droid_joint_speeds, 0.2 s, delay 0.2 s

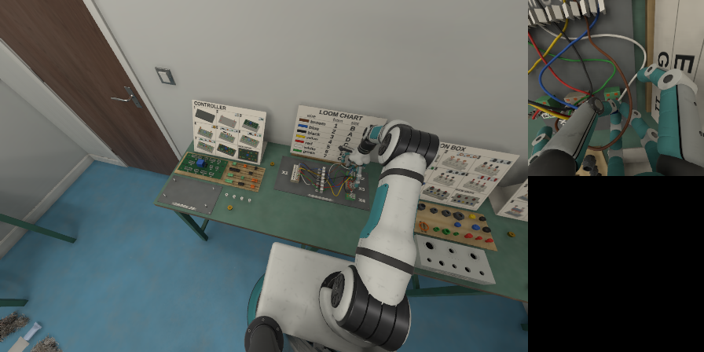R joints 9 65 67 0 48 53, 718 -103 916, 0 0 -100, 46 -89 0, 4, tips 0 -5 145, 59 -19 147, 7 9 148, -8 11 148, -110 -35 131. Torso joints 827. Base. Camera 14 204 1760, 53 14 -84, 25 -97 0

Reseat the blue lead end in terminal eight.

[0.01, -0.04, 0.03, 0.02, -0.02, -0.07, 1.00, 0.000, 0.000, 0.000, 0.000, 0.000, 0.000, 0.000, 0.000, 0.000, 0.000, 0.000, 0.000, 0.000, 0.000, 0.000, 0.000, 0.000, 0.000, 0.00]
